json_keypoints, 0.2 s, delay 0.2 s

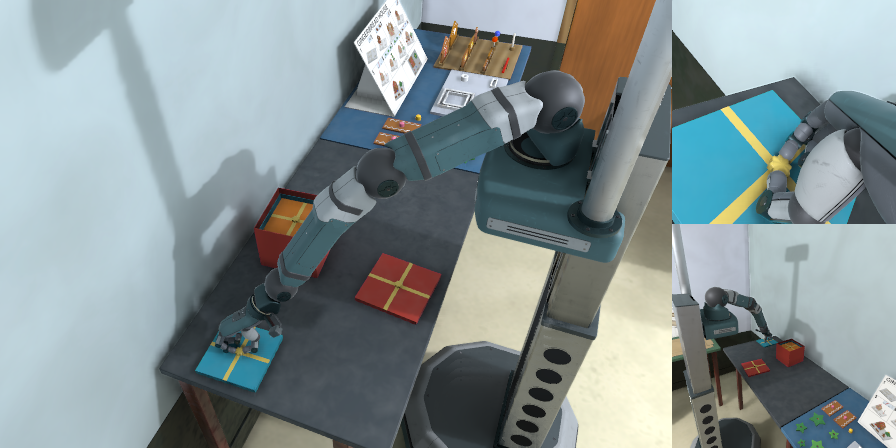R 610 403 11, -3 18 -98, 93 36 4, 7, tips 18 28 106, 19 58 108, 6 43 70. Base. Camera 55 996 1213, 30 -64 -71, -92 -38 -4
{"arm": {"points": [613.2, 380.9, 128.6, 597.2, 397.8, 10.1, 622.8, 407.9, 11.3], "thumb": [17.8, 28.2, 106.0], "index": [18.7, 58.0, 107.7], "middle": [6.2, 43.4, 70.0]}, "base": [0.0, 0.0, 0.000]}

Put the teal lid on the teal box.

{"arm": {"points": [610.0, 396.7, 133.9, 601.2, 396.6, 13.6, 623.3, 410.2, 14.7], "thumb": [17.6, 28.8, 105.6], "index": [18.7, 55.0, 106.7], "middle": [6.2, 43.4, 67.1]}, "base": [-0.1, 0.0, 0.000]}
